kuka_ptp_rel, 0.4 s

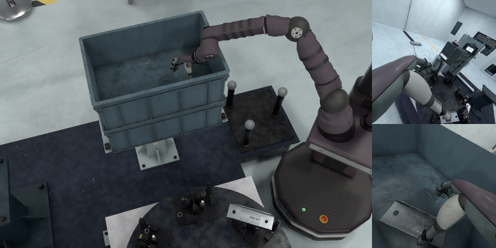R joints -55 -24 -121 77 131 -39 -119, 206 -857 314, 28 -4 -96, -34 -94 -5, 114, tips 15 -25 137, 21 110 141, 4 110 141, -12 110 136, -28 110 119. L joints 0 -15 10 129 63 13 -12, 490 76 481, 29 -85 -44, -94 -33 3, 114, tips 15 24 137, 21 -109 141, 4 -109 141, -13 -110 136, -28 -111 118. Torso joints 519. Camera 1152 -286 1728, -44 -26 -86, -48 88 -2

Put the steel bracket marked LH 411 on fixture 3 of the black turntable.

R: PTP_REL {A1 -2.56, A2 -1.18, A3 -2.48, A4 2.74, A5 -4.54, A6 2.84, A7 5.23}
L: PTP_REL {A1 0.02, A2 0.00, A3 0.11, A4 0.01, A5 -0.05, A6 -0.07, A7 0.10}
